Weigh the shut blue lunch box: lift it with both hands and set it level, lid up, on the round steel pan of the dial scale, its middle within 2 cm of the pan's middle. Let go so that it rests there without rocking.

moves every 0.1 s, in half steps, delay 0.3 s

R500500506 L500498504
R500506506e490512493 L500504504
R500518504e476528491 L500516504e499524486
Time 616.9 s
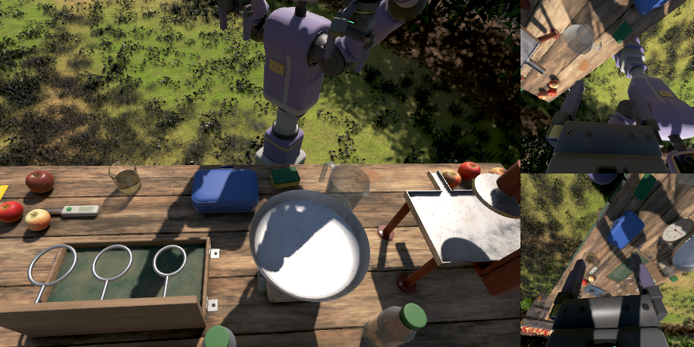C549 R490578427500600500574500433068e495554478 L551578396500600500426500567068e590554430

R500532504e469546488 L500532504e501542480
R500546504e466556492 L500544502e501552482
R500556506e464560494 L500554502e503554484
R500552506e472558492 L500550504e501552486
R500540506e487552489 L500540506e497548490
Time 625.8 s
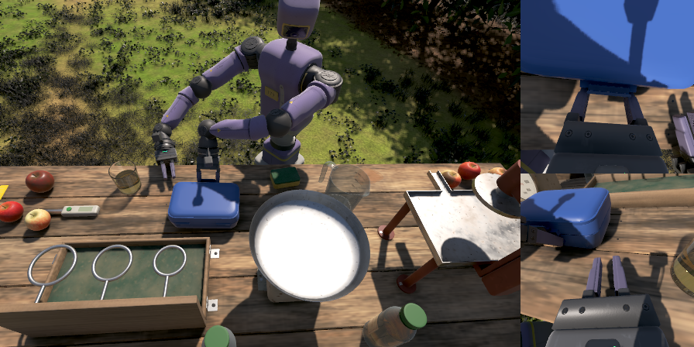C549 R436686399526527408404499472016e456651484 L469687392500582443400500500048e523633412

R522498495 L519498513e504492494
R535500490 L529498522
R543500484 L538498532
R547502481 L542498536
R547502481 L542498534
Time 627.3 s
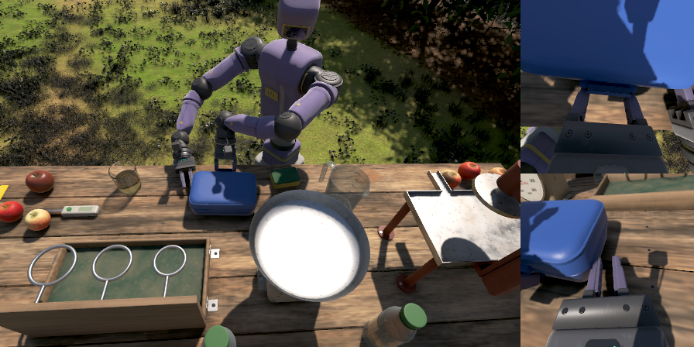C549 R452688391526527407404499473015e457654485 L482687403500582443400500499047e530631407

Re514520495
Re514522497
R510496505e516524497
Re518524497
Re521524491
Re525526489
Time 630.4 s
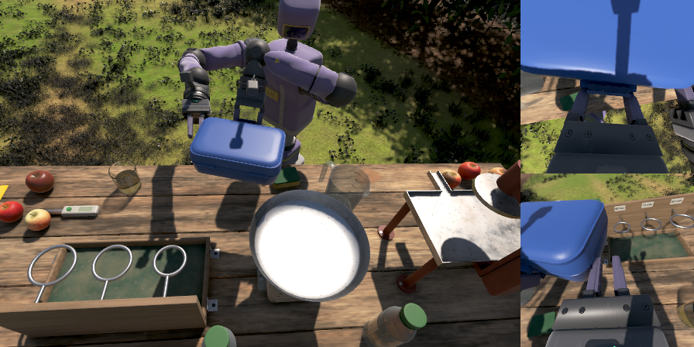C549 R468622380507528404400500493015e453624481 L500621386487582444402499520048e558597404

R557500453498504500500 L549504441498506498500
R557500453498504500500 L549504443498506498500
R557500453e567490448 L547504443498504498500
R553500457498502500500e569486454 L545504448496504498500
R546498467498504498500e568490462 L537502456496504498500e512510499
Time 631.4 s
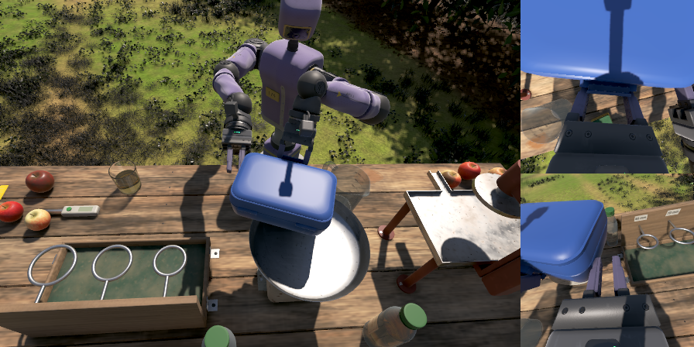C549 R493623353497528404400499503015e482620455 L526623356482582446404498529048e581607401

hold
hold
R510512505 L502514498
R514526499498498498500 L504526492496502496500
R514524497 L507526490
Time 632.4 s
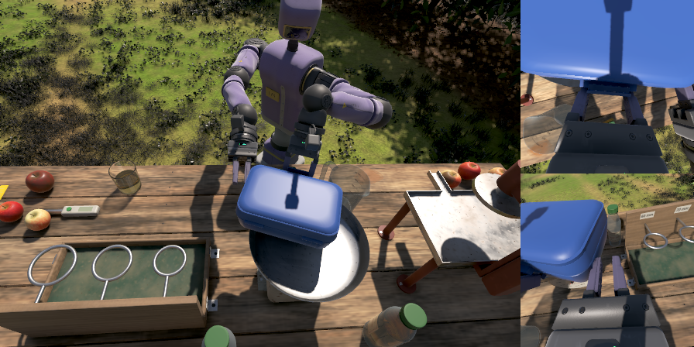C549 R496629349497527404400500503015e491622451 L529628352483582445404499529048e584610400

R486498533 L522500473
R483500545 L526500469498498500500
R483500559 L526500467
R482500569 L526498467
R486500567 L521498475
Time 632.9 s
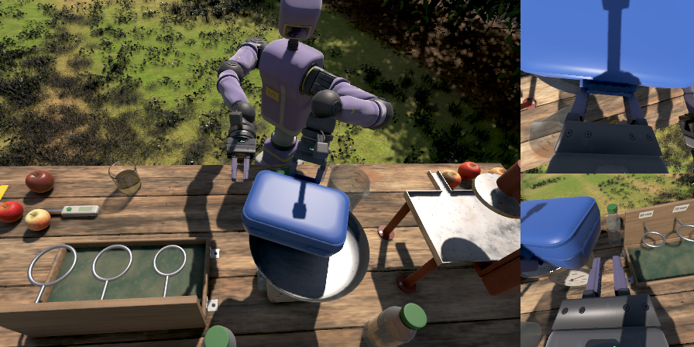C549 R495628353498527404400500502016e486619453 L532628347481582447405498531048e585611400

R489500559 L517498483
R493500546e473496524 L513506489
R496500534 L506514494
R497498522 L506516496
L506516498
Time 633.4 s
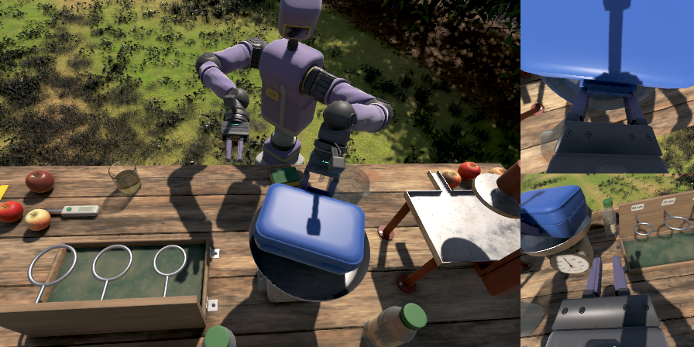C549 R491628368498527404400500502016e467619464 L538629339482582446405498530048e585612400

L506516496
L506514494
L506506498
L504502500
R502500502
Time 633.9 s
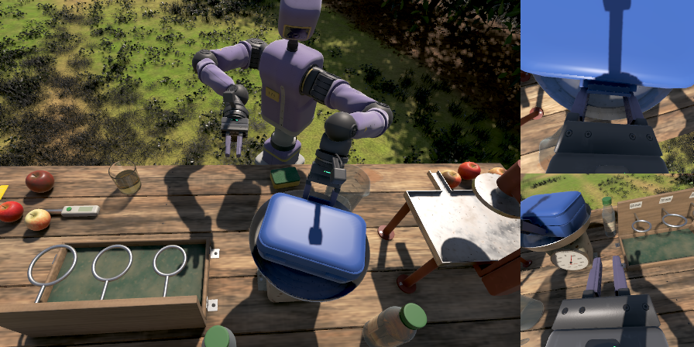C549 R491628371498527404400500502016e464618467 L540634337482582446405499530048e586615400

hold
hold
hold
R500500504
R498500504
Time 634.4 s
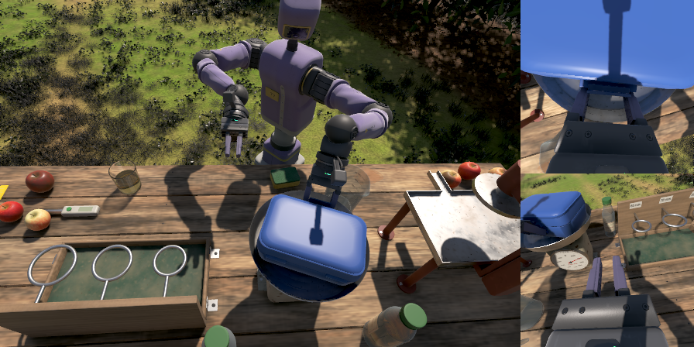C549 R491628371498527404400500502016e465618467 L540635336482581445405499531048e587615400

R496500504
hold
hold
hold
L502500504502498500521
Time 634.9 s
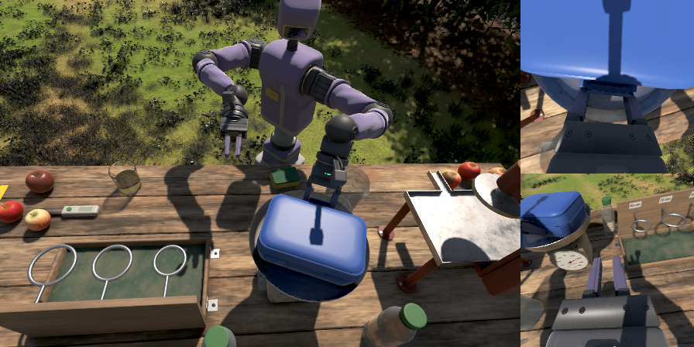C549 R490629371498527404400500502016e465618467 L540635336481581445405499531048e587615400

hold
hold
hold
hold
hold
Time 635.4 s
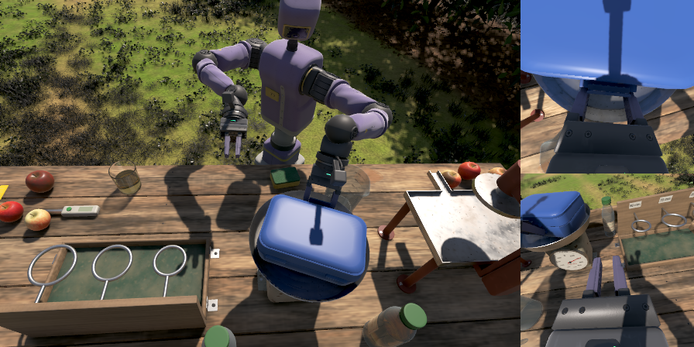C549 R490629371498527404400500502016e464618467 L540635336482582445405499531048e587615400

hold
R500498506 L498498506
L500496508
L503492516
L507484526
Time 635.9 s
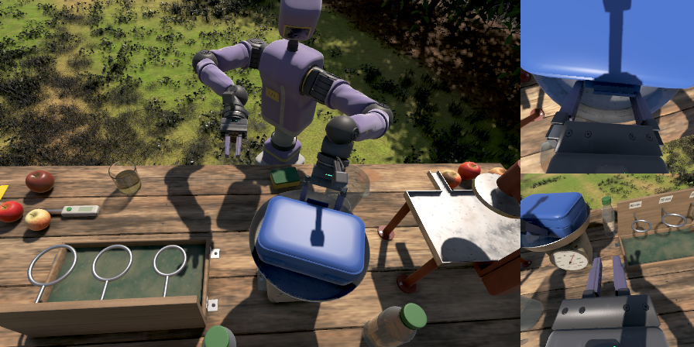C549 R490629371498527404400500502016e464618467 L540635336482582446405499530068e586615400

L512472541
L515460553e519488511
L516450563
L516450565
L515458555
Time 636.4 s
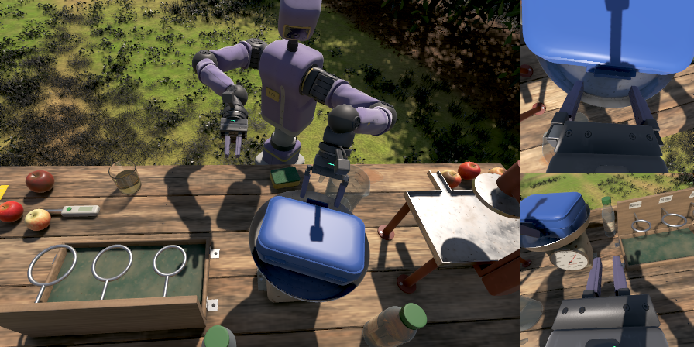C549 R490629371498527404400500502016e464618467 L542631342482582445405499530068e589615401

L512470539
L505484520
L502494508
hold
hold
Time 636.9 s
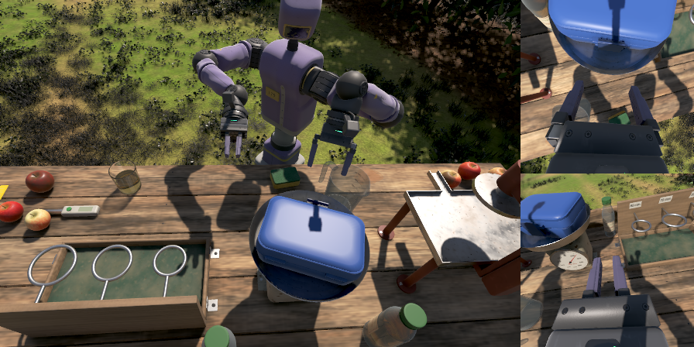C549 R490629371498527404400500502016e464618467 L546620355482582445405499530068e595613404

R500498506
hold
L498496506
L496496508
hold
hold
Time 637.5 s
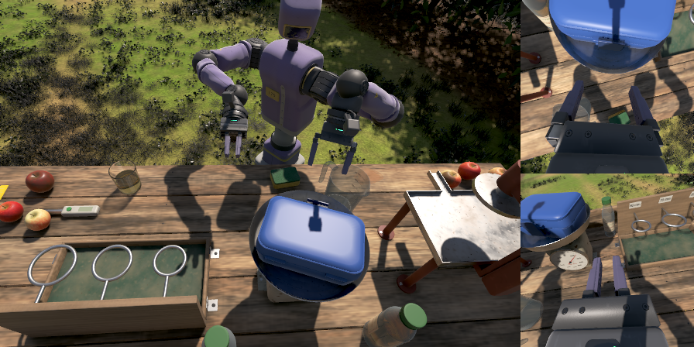C549 R490629371498527404400500502016e464618467 L546620355482582446405499530068e595613404

hold
hold
hold
hold
hold
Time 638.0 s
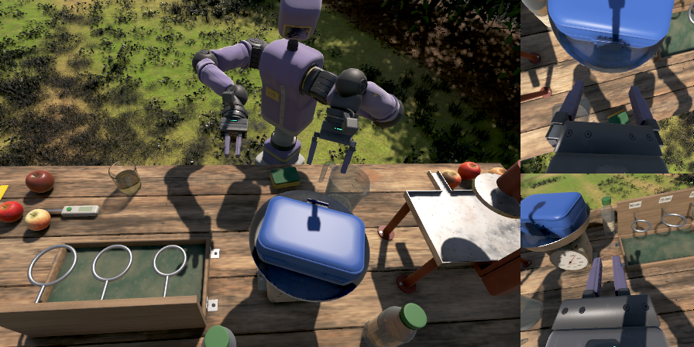C549 R490629371498527404400500502016e464618467 L545620356482582446405499530068e594613404

hold
hold
hold
hold
hold
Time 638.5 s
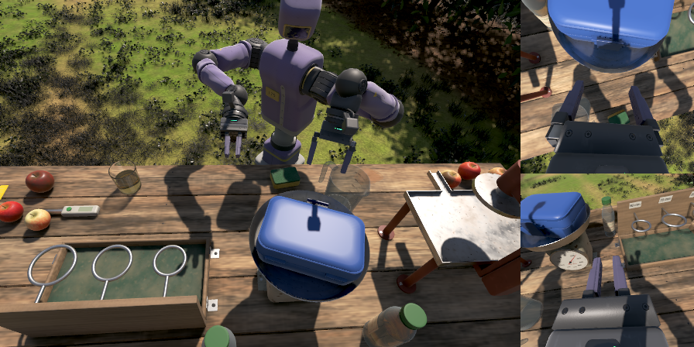C549 R490629371498527404400500502016e464618467 L545620356482582446405499530068e594613404

done
